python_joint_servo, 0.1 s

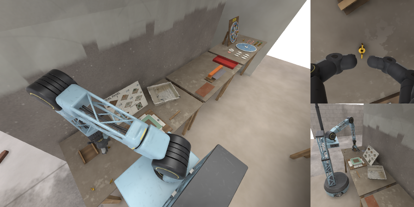R joints -27 61 -4 115 28 3 29, 564 199 50, 5 -3 -100, 84 -53 5, 17, tips 0 -21 158, 30 119 162, 0 19 160, -30 122 159. Torso joints 784. Base. Head -43 50. Camera -3 152 1081, 47 -44 -77, -68 -73 0
arm.servo_j([-0.463, 1.056, -0.073, 2.015, 0.488, 0.044, 0.503])
arm.gripper.move(0.017)
arm.move_thumb(0.000, -0.021, 0.158)
arm.move_index(0.030, 0.119, 0.162)
arm.move_middle(0.000, 0.019, 0.160)
arm.move_ring(-0.030, 0.122, 0.159)
torso.move(0.784)
base.move(0.000, 0.000, 0.000)
head.move(-0.748, 0.872)

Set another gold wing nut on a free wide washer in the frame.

arm.servo_j([-0.453, 1.078, -0.065, 2.004, 0.486, 0.031, 0.500])
arm.move_thumb(0.000, -0.022, 0.158)
arm.move_index(0.030, 0.124, 0.156)
arm.move_ring(-0.030, 0.126, 0.155)
